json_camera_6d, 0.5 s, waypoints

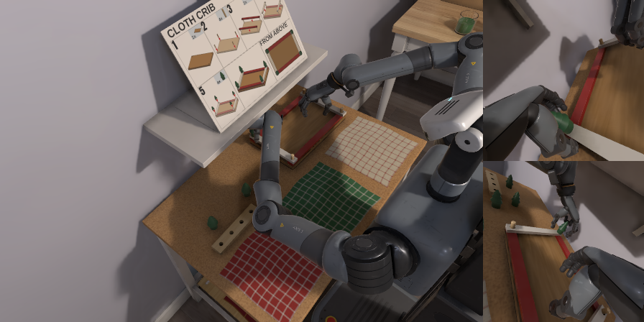R 280 -185 1369, 8 63 77, -99 -3 13, 56, tips 17 10 123, 27 83 125, 6 83 125, -13 40 66. L 50 -113 1377, 8 59 81, 15 79 -59, 58, tips 17 -9 124, 27 -83 125, 6 -84 125, -13 -40 66. Base. Camera 1058, -9 -63 -77
{"right": {"position": [0.280, -0.185, 1.369], "rotation": [-0.102, 0.776, -0.623, -0.991, -0.026, 0.130], "gripper": 0.056, "thumb": [0.017, 0.010, 0.123], "index": [0.027, 0.083, 0.125], "middle": [0.006, 0.083, 0.125], "ring": [-0.013, 0.040, 0.066]}, "left": {"position": [0.050, -0.113, 1.377], "rotation": [0.986, -0.167, 0.023, 0.148, 0.793, -0.590], "gripper": 0.058, "thumb": [0.017, -0.009, 0.124], "index": [0.027, -0.083, 0.125], "middle": [0.006, -0.084, 0.125], "ring": [-0.013, -0.040, 0.066]}, "base": [0.000, 0.000, 0.000]}

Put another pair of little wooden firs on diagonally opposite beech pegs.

{"right": {"position": [0.255, -0.152, 1.344], "rotation": [-0.178, 0.771, -0.612, -0.980, -0.084, 0.178], "gripper": 0.056, "thumb": [0.017, 0.010, 0.123], "index": [0.027, 0.083, 0.125], "middle": [0.006, 0.083, 0.125], "ring": [-0.013, 0.040, 0.066]}, "left": {"position": [0.047, -0.120, 1.367], "rotation": [0.940, -0.310, 0.143, 0.336, 0.762, -0.553], "gripper": 0.058, "thumb": [0.017, -0.009, 0.124], "index": [0.027, -0.084, 0.125], "middle": [0.006, -0.084, 0.125], "ring": [-0.013, -0.040, 0.067]}, "base": [0.000, 0.000, 0.000]}
